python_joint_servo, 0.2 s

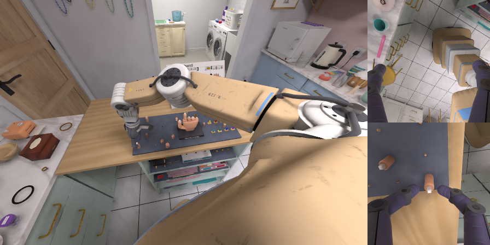R joints 87 -5 -120 43 -59 18 6, 507 -97 68, 8 10 -99, -76 65 0, 27, tips 0 -22 146, 0 21 147. L joints 158 36 -124 113 -84 51 -117, 305 300 416, 0 0 -100, 0 -100 0, 126, tips 0 75 146, 0 -74 147. Torso joints 599. Base. Head -40 48. Camera 77 -50 617, 51 -43 -74, -65 -76 0
right.servo_j([1.524, -0.088, -2.091, 0.755, -1.021, 0.319, 0.103])
right.gripper.move(0.027)
right.move_thumb(0.000, -0.022, 0.146)
right.move_index(0.000, 0.021, 0.147)
left.servo_j([2.759, 0.629, -2.166, 1.966, -1.462, 0.897, -2.046])
left.gripper.move(0.126)
left.move_thumb(0.000, 0.075, 0.146)
left.move_index(0.000, -0.074, 0.147)
torso.move(0.599)
base.move(0.000, 0.000, 0.000)
head.move(-0.703, 0.835)

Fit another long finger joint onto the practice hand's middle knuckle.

right.servo_j([1.453, -0.155, -2.162, 0.605, -0.965, 0.379, 0.058])
right.gripper.move(0.017)
right.move_thumb(0.000, -0.017, 0.146)
right.move_index(0.000, 0.015, 0.147)
